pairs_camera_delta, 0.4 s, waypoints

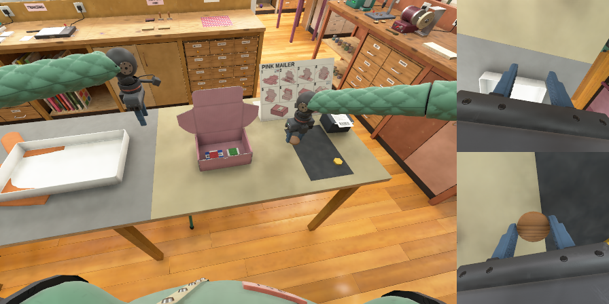R 314 -64 933, 0 63 77, 97 -19 16, 53. L -326 -132 752, 1 67 75, 19 73 -65, 50. Base. Head 2 50. Camera 753, 0 -64 -77

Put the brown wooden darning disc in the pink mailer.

R: position x=-153 y=-10 z=-46 rotation rx=-0.1 ry=+0.4 rz=+0.9 grip=-5 | L: position x=-1 y=+0 z=+1 | base forward=+0 left=+0 turn_left=+0.0
